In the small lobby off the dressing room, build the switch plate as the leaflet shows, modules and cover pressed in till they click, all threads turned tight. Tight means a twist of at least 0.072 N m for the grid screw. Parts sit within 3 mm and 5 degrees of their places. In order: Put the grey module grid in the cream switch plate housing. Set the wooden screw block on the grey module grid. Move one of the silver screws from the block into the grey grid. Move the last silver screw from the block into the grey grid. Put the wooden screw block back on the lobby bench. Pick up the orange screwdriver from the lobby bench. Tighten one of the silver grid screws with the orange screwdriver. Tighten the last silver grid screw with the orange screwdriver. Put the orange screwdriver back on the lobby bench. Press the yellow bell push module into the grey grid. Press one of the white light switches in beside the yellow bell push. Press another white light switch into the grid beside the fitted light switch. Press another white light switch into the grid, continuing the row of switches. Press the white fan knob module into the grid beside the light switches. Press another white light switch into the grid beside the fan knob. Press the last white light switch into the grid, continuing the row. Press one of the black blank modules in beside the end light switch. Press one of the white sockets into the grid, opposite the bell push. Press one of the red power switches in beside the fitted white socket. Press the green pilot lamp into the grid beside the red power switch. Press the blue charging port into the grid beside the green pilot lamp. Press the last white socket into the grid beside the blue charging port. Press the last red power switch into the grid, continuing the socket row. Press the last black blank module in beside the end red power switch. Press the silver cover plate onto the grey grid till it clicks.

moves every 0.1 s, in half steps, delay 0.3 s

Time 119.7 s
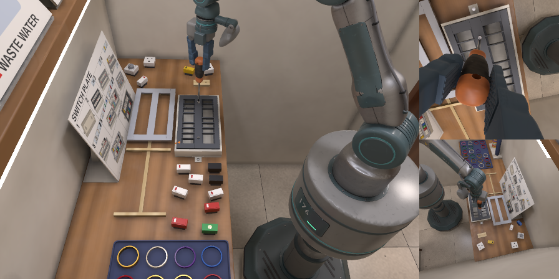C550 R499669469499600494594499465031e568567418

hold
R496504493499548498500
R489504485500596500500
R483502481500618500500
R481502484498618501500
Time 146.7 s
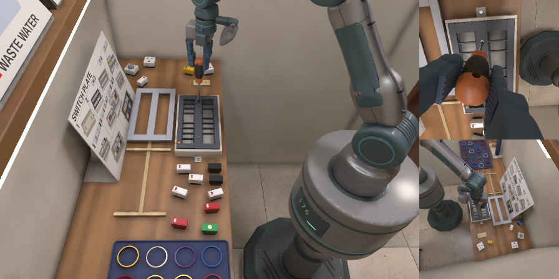C550 R498671470498600495587499450031e567568418

R486500496498612503500
R485500499499612504500
R486500502501612504500
R484500505502612502500
R486500510501614504500
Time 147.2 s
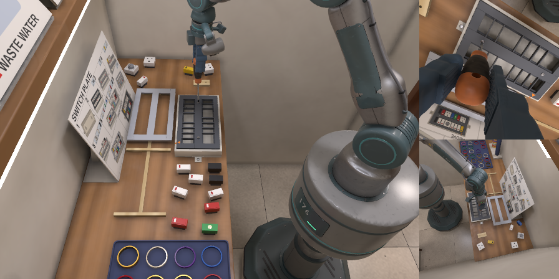C550 R494671468496600499503499400031e566568416

R489500513502614504500
R493500514503608503500
R496500512503586502500
R500500509503562504500
R501500509501550503500
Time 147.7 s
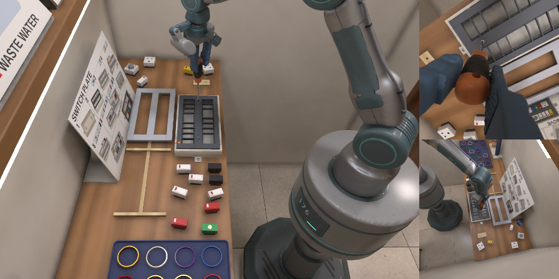C550 R490671470497600503416499445031e563570417

R502500509501548502500
R501500508502548502500
R502500506504548502500
R502500506502548502500
R505500508502548502500
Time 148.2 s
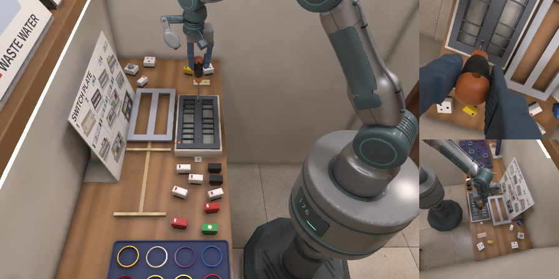C550 R490671473499600504400499497031e561571418

R505500507502548502500
R506500507502548501500
R507500506503548501500
R506500508503548501500
R507500508503548501500
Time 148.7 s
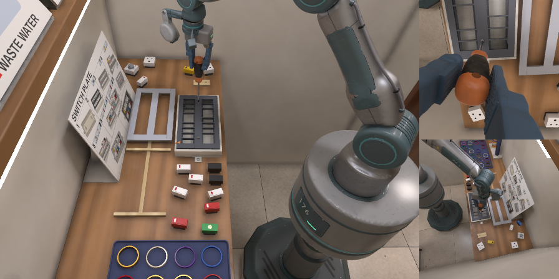C550 R490671474501600504408500540031e561572419

R508500507503548500500
R510500505503548503500
R510500504503548503500
R509500505503548503500
R509500504503548499500
